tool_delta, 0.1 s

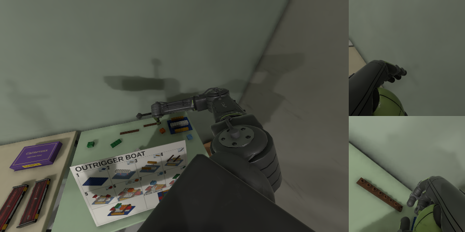R -113 623 554, 7 100 2, -26 0 97, 10, tips 17 28 105, 18 63 106, 6 43 72, -10 40 65, -22 39 58. L -527 134 150, 23 37 90, 97 -4 -23, 96, tips 15 12 123, 21 -106 124, 4 -106 125, -13 -107 122, -28 -104 102. Base. Head -50 46. Camera 690, 0 72 69, 100 0 0

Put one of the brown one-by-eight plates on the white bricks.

R520510505500503499504t500497501i499504502m500500502r500500501l500500501 L500500500500500500500
